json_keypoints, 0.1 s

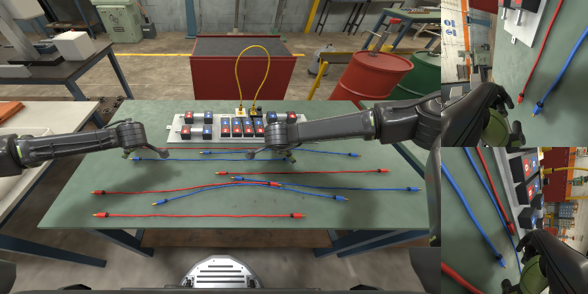R 496 -268 35, -13 -64 -76, 99 -1 -16, 36, tips 16 10 118, 16 79 113, 6 43 74, -10 40 66, -22 39 59. L 496 349 54, -7 65 -76, -99 1 10, 13, tips 17 -27 106, 17 -67 108, 6 -43 74, -10 -41 66, -21 -39 60. Base. Head 0 49. Camera 102 1 527, 66 0 -75, 0 -100 0
{"right": {"points": [511.4, -191.0, 125.3, 468.3, -267.8, 39.1, 523.7, -268.4, 30.2], "thumb": [15.9, 10.3, 118.2], "index": [15.6, 79.2, 113.3], "middle": [6.4, 43.5, 74.2], "ring": [-9.9, 39.9, 65.8], "little": [-21.6, 39.2, 59.1]}, "left": {"points": [504.5, 270.5, 145.0, 479.3, 348.8, 56.1, 511.9, 348.5, 52.7], "thumb": [17.5, -27.3, 106.5], "index": [17.5, -66.9, 107.6], "middle": [6.4, -43.2, 74.3], "ring": [-9.9, -40.5, 65.8], "little": [-21.5, -39.3, 59.9]}, "base": [0.0, 0.0, 0.000], "head": [0.001, 0.850]}

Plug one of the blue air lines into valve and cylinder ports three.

{"right": {"points": [503.2, -196.7, 123.6, 470.9, -273.6, 34.6, 514.4, -274.1, 30.0], "thumb": [16.4, 20.3, 106.3], "index": [16.5, 71.1, 107.5], "middle": [6.4, 43.1, 74.2], "ring": [-9.9, 40.0, 65.5], "little": [-21.5, 39.2, 59.0]}, "left": {"points": [504.3, 269.5, 145.5, 479.2, 347.9, 56.6, 511.7, 347.6, 53.2], "thumb": [17.1, -26.5, 106.8], "index": [17.1, -67.3, 107.6], "middle": [6.4, -43.2, 74.2], "ring": [-9.9, -40.6, 66.0], "little": [-21.2, -39.3, 59.4]}, "base": [0.0, -0.1, 0.000]}
